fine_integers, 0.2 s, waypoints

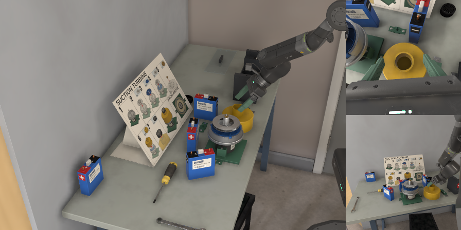R 542 -274 113, 63 6 -77, 9 -100 0, 87. Camera 635 1287 1129, 10 -82 -57, -99 -10 -3
54200,-27377,11266,-29273,-1295,-10478,8651

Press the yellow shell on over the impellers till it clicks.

54429,-27317,9639,-29272,-1309,-10481,7251
